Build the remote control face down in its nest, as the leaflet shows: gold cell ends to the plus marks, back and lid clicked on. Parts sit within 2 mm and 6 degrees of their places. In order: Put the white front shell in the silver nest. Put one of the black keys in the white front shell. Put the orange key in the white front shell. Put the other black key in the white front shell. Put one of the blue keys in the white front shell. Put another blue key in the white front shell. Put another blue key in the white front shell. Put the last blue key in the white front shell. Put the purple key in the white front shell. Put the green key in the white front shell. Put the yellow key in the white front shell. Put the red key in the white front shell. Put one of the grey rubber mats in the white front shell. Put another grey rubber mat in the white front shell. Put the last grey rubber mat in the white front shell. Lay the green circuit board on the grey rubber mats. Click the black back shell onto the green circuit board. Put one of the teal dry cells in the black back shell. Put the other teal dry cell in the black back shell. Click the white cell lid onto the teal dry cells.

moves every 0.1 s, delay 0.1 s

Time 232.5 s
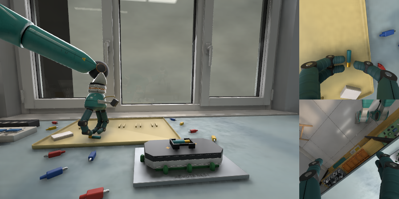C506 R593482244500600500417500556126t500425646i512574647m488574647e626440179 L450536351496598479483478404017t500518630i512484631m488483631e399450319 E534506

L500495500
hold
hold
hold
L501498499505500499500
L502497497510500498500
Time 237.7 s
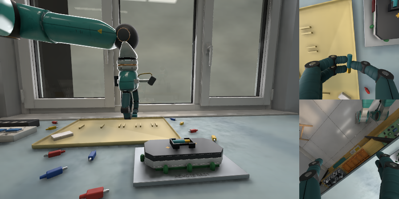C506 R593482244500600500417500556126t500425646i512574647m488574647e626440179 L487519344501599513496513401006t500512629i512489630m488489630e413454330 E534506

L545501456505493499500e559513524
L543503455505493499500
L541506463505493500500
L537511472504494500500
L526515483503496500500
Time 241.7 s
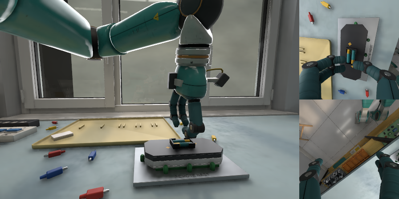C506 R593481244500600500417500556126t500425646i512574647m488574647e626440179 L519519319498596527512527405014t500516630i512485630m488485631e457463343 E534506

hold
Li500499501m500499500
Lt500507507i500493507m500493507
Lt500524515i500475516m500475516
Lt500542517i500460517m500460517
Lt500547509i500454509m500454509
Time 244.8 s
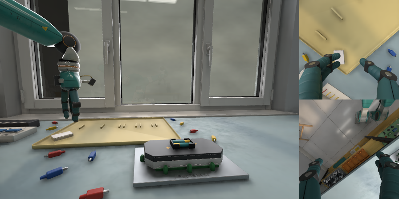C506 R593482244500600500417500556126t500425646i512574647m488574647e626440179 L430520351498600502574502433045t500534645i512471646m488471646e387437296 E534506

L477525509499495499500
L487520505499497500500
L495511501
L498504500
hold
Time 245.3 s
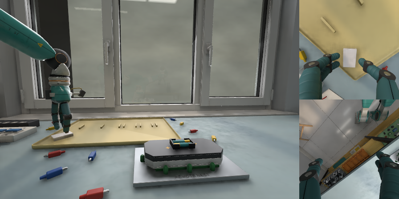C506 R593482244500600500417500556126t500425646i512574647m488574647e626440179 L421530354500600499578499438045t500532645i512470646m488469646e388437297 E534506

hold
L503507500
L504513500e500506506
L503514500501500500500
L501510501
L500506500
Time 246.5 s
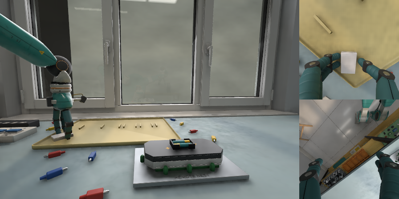C506 R593482243500600500417500556126t500425646i512574647m488574647e626440179 L422536354500600500578500438040t500529645i512472646m488472646e388439300 E534506

Lt500495500i500504500m500505500
Lt500495500i500504500m500505500
Lt500499499i500499500m500501500
Lt500494498i500503499m500503499
Lt500488496i500507498m500507498
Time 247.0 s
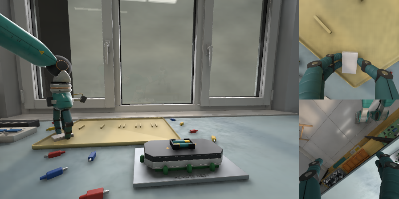C506 R593482244500600500417500556126t500425646i512574647m488574647e626440179 L422536354500600500578500438035t500528646i512475646m488476647e388439300 E534506

Lt500485495i500510497m500509497
Lt500486496i500509498
hold
Li500509498m500510498
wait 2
L500498500
L500495500
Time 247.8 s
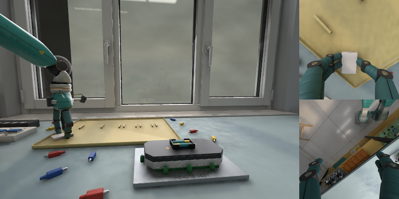C506 R593482243500600500417500556126t500425646i512574647m488574647e626440179 L422536354500600500578501438033t500526645i512476646m488476646e388439300 E534506

L500492500
L500490500
L500488500
L500488500
L500492500
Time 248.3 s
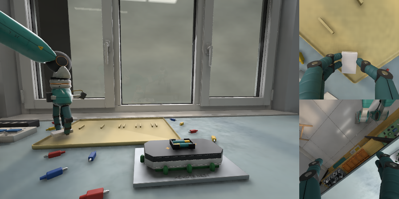C506 R593482244500600500417500556126t500425646i512574647m488574647e626440179 L422532354500600501578501438033t500526645i512476646m488476647e387438298 E534506

hold
hold
hold
L508493498500501500500
L517484494500504500500
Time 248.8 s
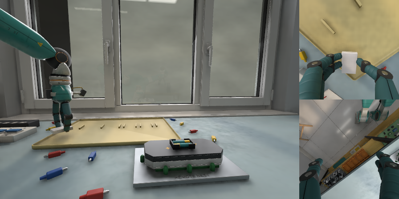C506 R593482244500600500417500556126t500425646i512574647m488574647e626440179 L423529354500600500578500438033t500525645i512476646m488476647e387438297 E534506

L528474491501507501500
L537470489501509501500
L549474489501511501500
L556482491502513501500
L561490494502513501500
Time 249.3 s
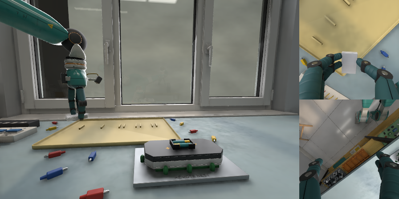C506 R593482244500600500417500556126t500425646i512574647m488574647e626440179 L445516349498600503565504424033t500525645i512476646m488476647e390439302 E534506

L563495495502513501500
L563498492502514501500
L561500486502515500500
L559500478502514500500t500488497i500510497m500511496e540519539
L555500471502512500500
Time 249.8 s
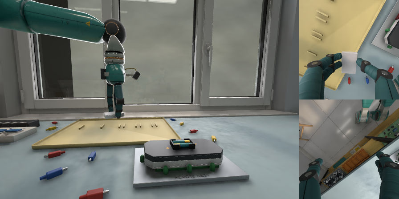C506 R593482244500600500417500556126t500425646i512574647m488574647e626440179 L475514344497600508546508411033t500525645i512476646m488476647e402448321 E534506

L553499466502512500500
L551500464502511500500
L551502465502512500500
L552504467502513500500e563512521
L549507473502512500500e560509514
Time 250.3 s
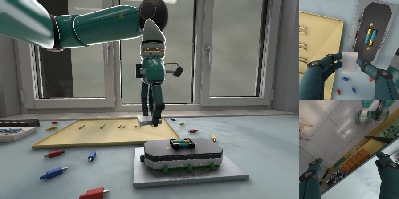C506 R593482244500600500417500556126t500425646i512574647m488574647e626440179 L507515326499599513523513403033t500526645i512476646m488477646e436458341 E534506

L542510480501511500500
L528513488501508499500
L515515494501505499500
L505510498
L501504499
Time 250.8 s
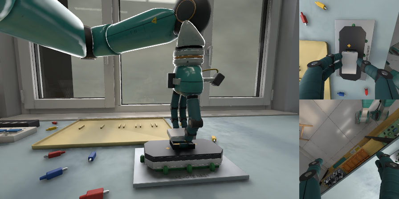C506 R593482244500600500417500556126t500425646i512574647m488574647e626440179 L520521320501599515510515402033t500526645i512476646m488477646e452463343 E534506

L500500500
L500500500
L500500500499500499500
L499501500498500496500
L498502499497501493500
L498503499498501495500
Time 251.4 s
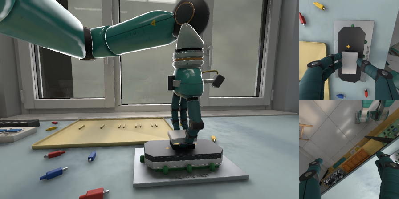C506 R593482243500600500417500556126t500425646i512574647m488574647e626440179 L520521320505599513511513401033t500526645i512476646m488477646e448464343 E534506

L499504500
L501503500
L501503500
L501502501
hold
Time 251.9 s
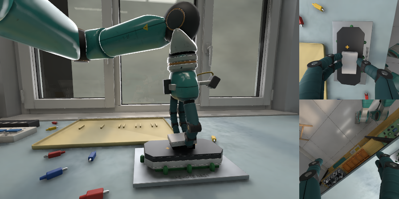C506 R593482243500600500417500556126t500425646i512574647m488574647e626440179 L520523320508599512510511401033t500526645i512476646m488477646e447465343 E534506

L501500502
L501500502
L501501502498500502500
L501502502495500504500
L501502503493500504500
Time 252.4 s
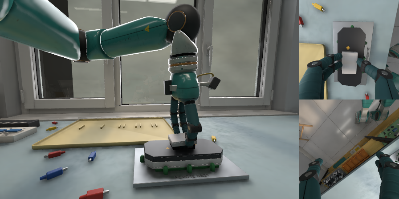C506 R593482243500600500417500556126t500425646i512574647m488574647e626440179 L521523320507599511510510401033t500526645i512476646m488477646e448465343 E534506

L501502503492500503500
L501502502
L500502501498500500500
L499502500
L499502500
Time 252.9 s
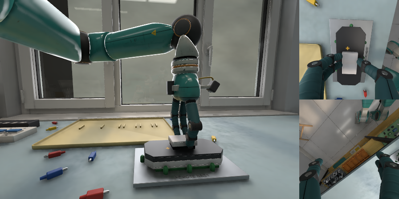C506 R593482243500600500417500556126t500425646i512574647m488574647e626440179 L521524321503600500510500400033t500527645i512477646m488477646e448466343 E534506

hold
L500501500
hold
hold
L500501500t500483495i500511497m500511497
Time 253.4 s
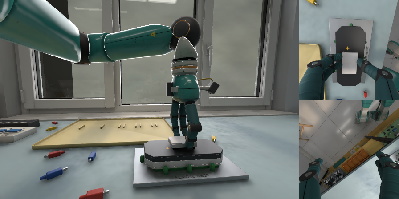C506 R593482244500600500417500556126t500425646i512574647m488574647e626440179 L521525321503600500510500400033t500527645i512477646m488477646e448467343 E534506

L500503500t500473489i500519494m500519493
L500504500t500467484i500524491m500524490
L500504500m500525490
L500506500t500467485i500525491
L500508500
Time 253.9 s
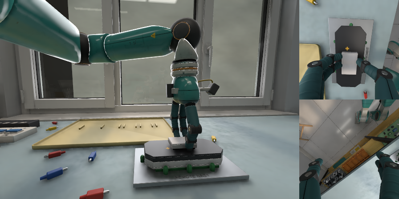C506 R593482243500600500417500556126t500425646i512574647m488574647e626440179 L521526321503600501510500400031t500525645i512477646m488477645e448467343 E534506

L500509501t500468485
L499510501
hold
hold
L500507501
L500504501
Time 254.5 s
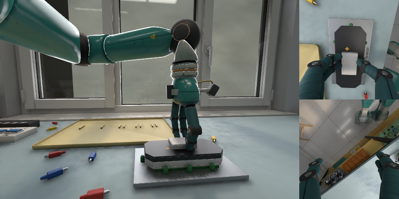C506 R593482243500600500417500556126t500425646i512574647m488574647e626440179 L521526321503600501510501400031t500525645i512477646m488477645e448468343 E534506

L500501501
L500499501
L500497501
L500496501
L500496500
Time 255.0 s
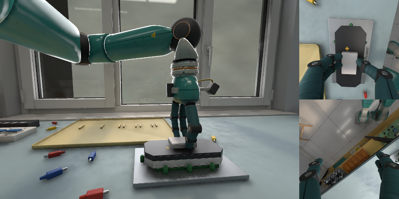C506 R593482244500600500417500556126t500425646i512574647m488574647e626440179 L521525321503600500510500400031t500525645i512477646m488477646e448467343 E534506

L500496500
hold
hold
hold
L500501500
L500502500
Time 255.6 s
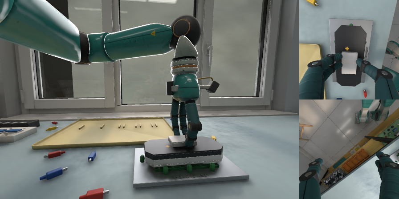C506 R593482244500600500417500556126t500425646i512574647m488574647e626440179 L521524321503600500510500400031t500525645i512477646m488477646e448467343 E534506

L500503500
L500502500t500475490i500519494m500519494
Lt500491497i500507498m500507498
Lt500501500i500499500m500499500
Lt500502500i500498500m500498500
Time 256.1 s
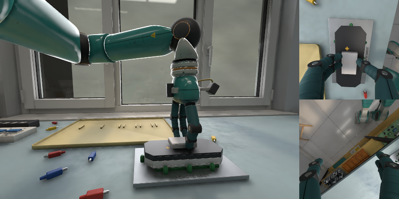C506 R593482243500600500417500556126t500425646i512574647m488574647e626440179 L521525321503600500510500400032t500525645i512476646m488477646e448467343 E534506

Lt500503500i500497500m500497500
Lt500503500i500496500m500496500
hold
Li500497500m500497500
Lt500501500i500498500m500498500
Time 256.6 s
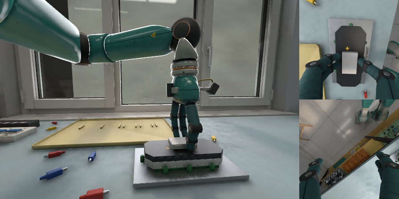C506 R593482244500600500417500556126t500425646i512574647m488574647e626440179 L521525321503600501510500400041t500530645i512472646m488472646e448467343 E534506

Li500498500m500498500
Lt500501500
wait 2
L500491500
L500482500t500505500i500495500m500495500
L499475499t500510500i500490500m500489500e501483499
L499471496
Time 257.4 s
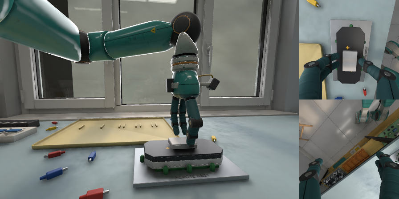C506 R593482243500600500417500556126t500425646i512574647m488574647e626440179 L521522321503600501510500400046t500532645i512469646m488469646e448466343 E534506

L497467490
L495464483i500497500
L494464480500499501500
L494467479
L495474483
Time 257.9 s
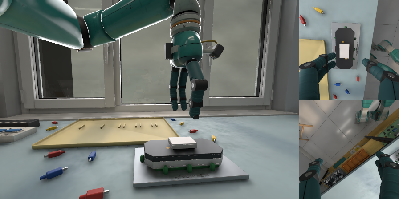C506 R593482243500600500417500556126t500425646i512574647m488574647e626440179 L519504314503600501510501401065t500541645i512460646m488459646e449456342 E534506

L497482488
L499491494
hold
hold
hold
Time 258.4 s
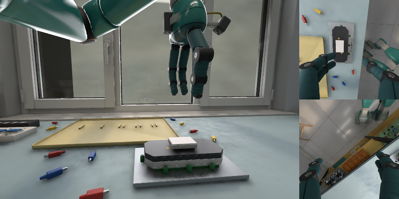C506 R593482244500600500417500556126t500425646i512574647m488574647e626440179 L517495309502600501510501401065t500541645i512459646m488459646e451451342 E534506

hold
hold
hold
hold
hold
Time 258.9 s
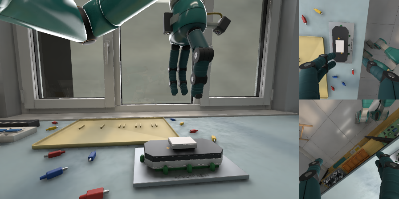C506 R593482244500600500417500556126t500425646i512574647m488574647e626440179 L517495309502600501510500401065t500541645i512459646m488459646e451451342 E534506

hold
